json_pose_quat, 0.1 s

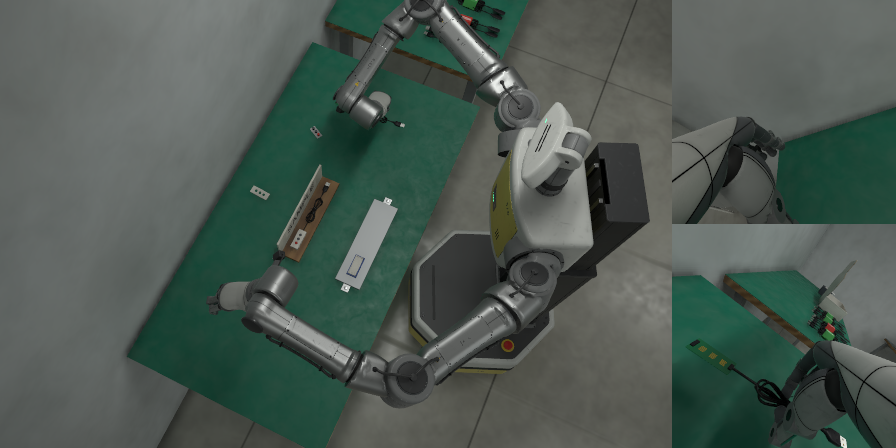R 454 -409 53, -1 -3 -100, -37 -93 3, 3, tips 17 37 122, 19 64 124, 7 48 70, -11 46 62. L 774 275 299, 0 0 -100, -100 0 0, 104, tips 9 10 133, 25 -112 135, 6 -113 135, -11 -113 131. Camera 505 637 1780, 3 -36 -93, -100 -4 -1
{"right": {"position": [0.454, -0.409, 0.053], "rotation": [0.016, 0.982, -0.188, -0.001], "gripper": 0.003, "thumb": [0.017, 0.037, 0.122], "index": [0.019, 0.064, 0.124], "middle": [0.007, 0.048, 0.070], "ring": [-0.011, 0.046, 0.062]}, "left": {"position": [0.774, 0.275, 0.299], "rotation": [0.000, -0.707, 0.707, 0.001], "gripper": 0.104, "thumb": [0.009, 0.010, 0.133], "index": [0.025, -0.112, 0.135], "middle": [0.006, -0.113, 0.135], "ring": [-0.011, -0.113, 0.131]}}

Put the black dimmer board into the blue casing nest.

{"right": {"position": [0.455, -0.345, 0.054], "rotation": [0.020, 0.998, -0.062, -0.005], "gripper": 0.000, "thumb": [0.017, 0.044, 0.120], "index": [0.020, 0.057, 0.121], "middle": [0.007, 0.048, 0.069], "ring": [-0.011, 0.046, 0.061]}, "left": {"position": [0.775, 0.276, 0.298]}}
